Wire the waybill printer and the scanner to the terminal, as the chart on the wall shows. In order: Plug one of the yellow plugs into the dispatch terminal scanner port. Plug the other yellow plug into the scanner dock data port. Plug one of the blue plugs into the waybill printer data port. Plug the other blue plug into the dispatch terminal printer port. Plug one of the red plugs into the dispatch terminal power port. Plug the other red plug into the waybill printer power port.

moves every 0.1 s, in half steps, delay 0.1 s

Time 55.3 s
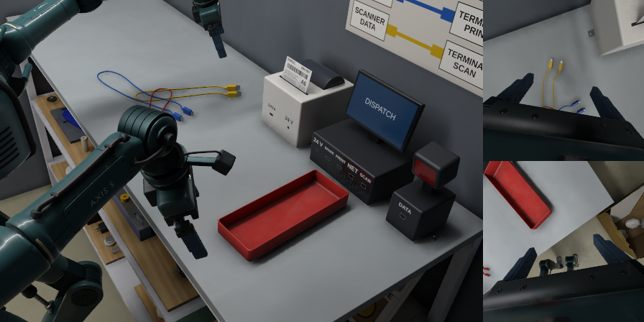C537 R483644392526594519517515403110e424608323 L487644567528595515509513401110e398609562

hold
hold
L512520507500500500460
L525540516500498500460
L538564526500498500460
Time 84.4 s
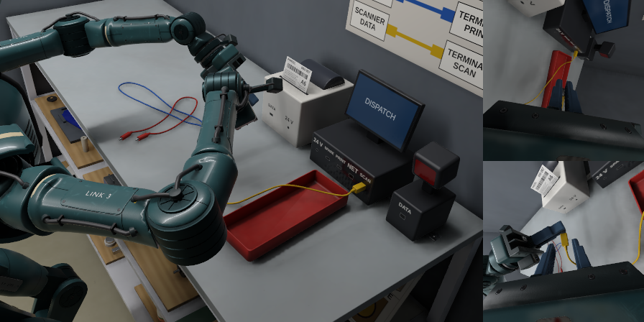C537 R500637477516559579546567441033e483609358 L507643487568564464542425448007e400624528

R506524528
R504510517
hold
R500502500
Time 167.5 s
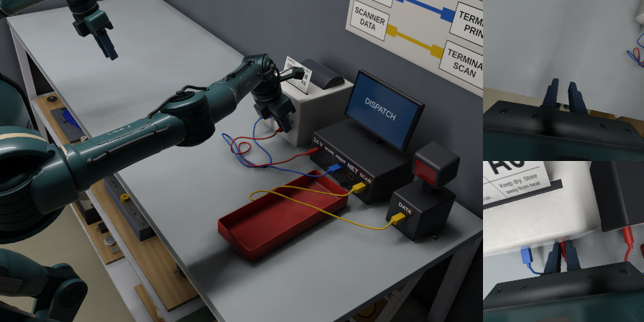C537 R530677516539589525555499416011e476621435 L415647550532594508562485423020e329624555

hold
hold
hold
R498500499
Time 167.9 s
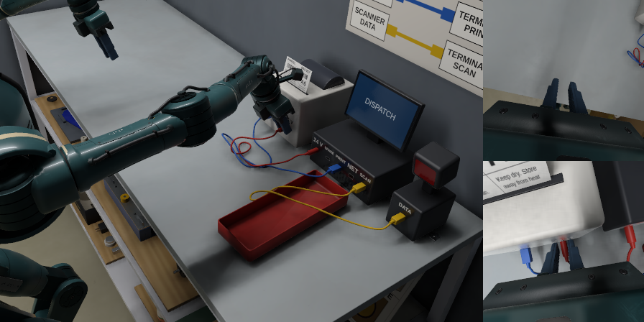C537 R530678516539589525555499416018e476621435 L415647550532594508563485423020e329624555

R497502498
R495502497
R495502497
hold
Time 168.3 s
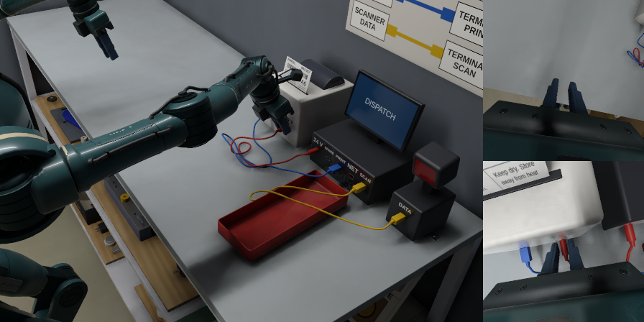C537 R529678515539589525555499416018e477621434 L415647550532594508562485423020e329624554

hold
hold
R500500500500500500482
hold
hold
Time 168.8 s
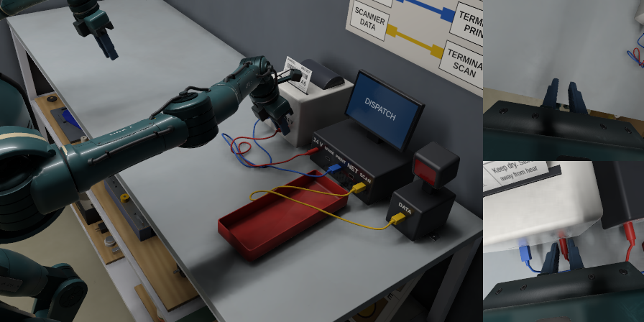C537 R529678515539589525555499416015e477620433 L415647550532594508562485423020e329624554

hold
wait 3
R502500504
R506500506
R509500508
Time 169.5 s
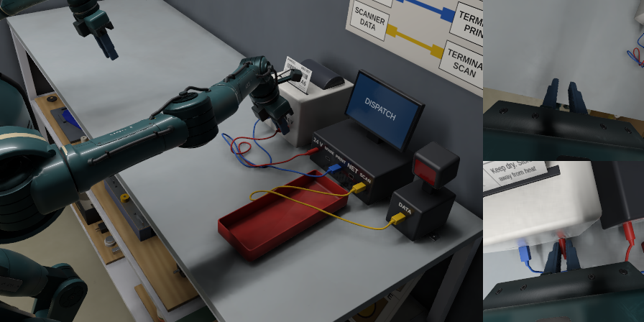C537 R529678515539589524554499416011e477621434 L415647550532594508562485423020e329624554

R511502509
R512502510
hold
R513502509
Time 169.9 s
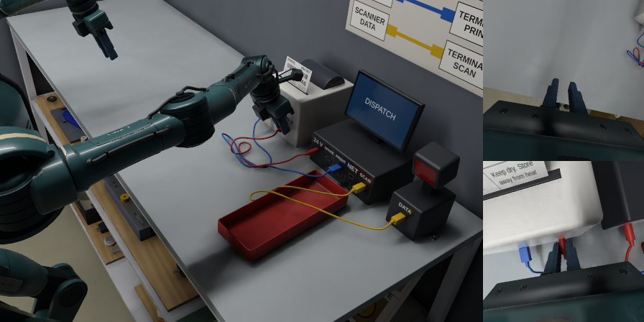C537 R530678515538589523554499416011e476622436 L415647549533594508562485423020e329624554

hold
hold
R509502508
R506502506
R501502503
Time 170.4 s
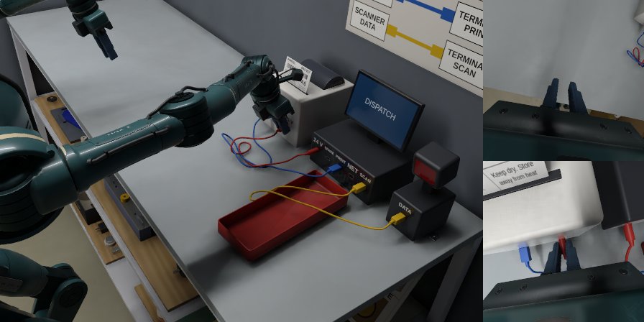C537 R530678515538589523554499416011e476622436 L415647549533594508562485423020e329624554

R497502498
hold
hold
hold
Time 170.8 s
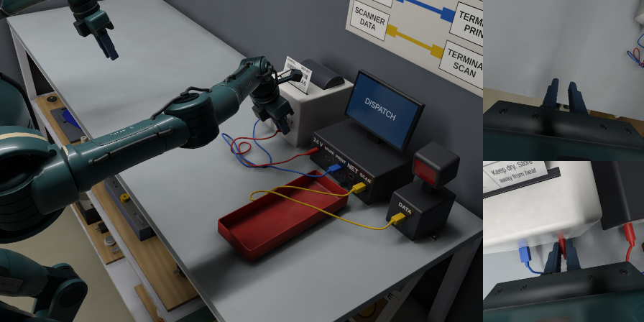C537 R530678515540588525555499416011e478621433 L415647550532594508563485423020e329624555

R496502500499500502516
hold
hold
hold
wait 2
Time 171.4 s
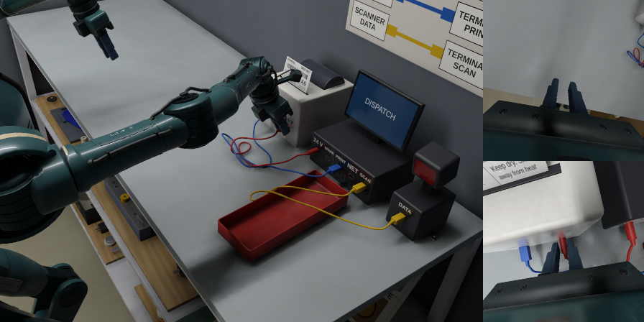C537 R529678515539589525555499416020e477621433 L415647550532594508562485423020e329624554

hold
hold
R496488495
R486468489
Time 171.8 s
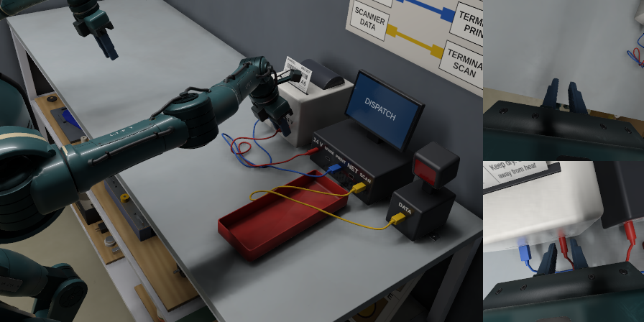C537 R529678515539589524555499416027e477621433 L415647550532594508562485423020e329624554

R475448472501498503500e521450452
R464438446501496506500e532436421
R458442421500496507500
R457454404501496510500
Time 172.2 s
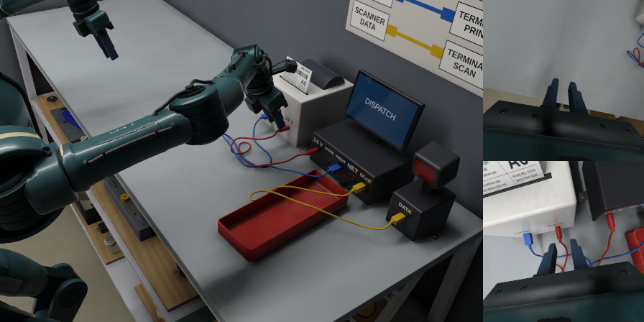C537 R523668507537589526556501417027e482612423 L415647550532594508562485423020e329624554

R459462398500496512500
R460466396501494513500e517476388
R459466398501494513500e507478388
R458466395499494513500e500486388
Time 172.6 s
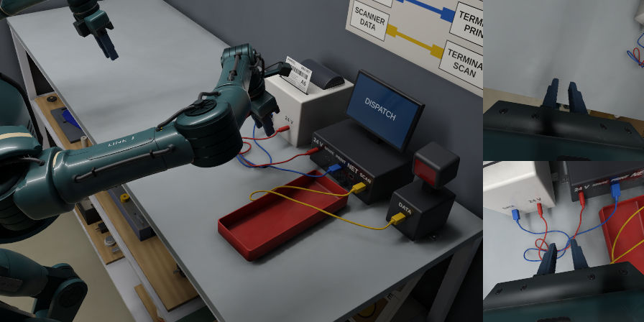C537 R514659486529591528559506419027e487604399 L415647550532594508562485423020e329624554

R458466395499494513500e494494394
R460466396499494513500
R460466396500494512500
R461468401500494512500
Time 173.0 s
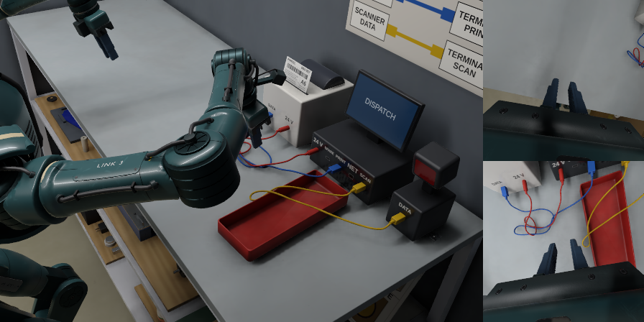C537 R506652464521593529561511422027e486602376 L415647550532594508562485423020e329624554

R466472416500494512500
R475480439499496509500
R486488463498498506500
R494496484
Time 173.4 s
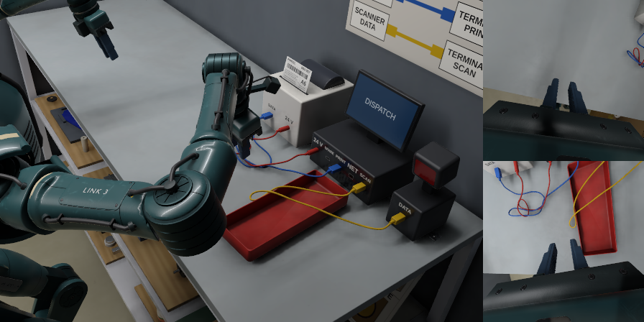C537 R499647448514594530563515424027e482606359 L415647550532594508562485423020e329624554

hold
R500500500
hold
hold
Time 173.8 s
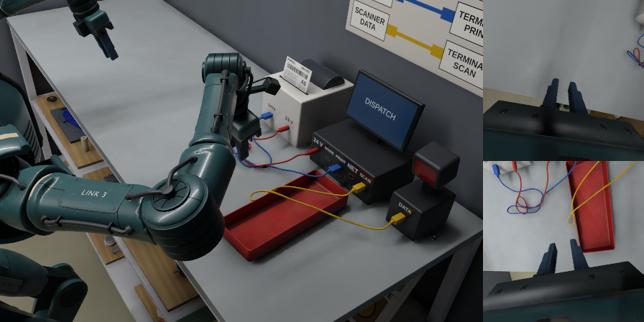C537 R499647447513595530563515424027e482607357 L415647550532594508563485423020e329624554

hold
hold
hold
hold
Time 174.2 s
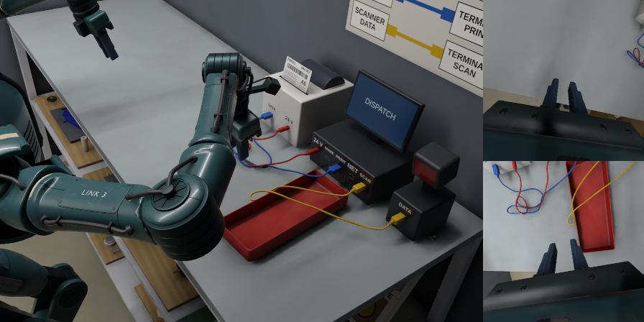C537 R499647447513595530563515424027e482607357 L415647550532594508562485423020e329624554

done
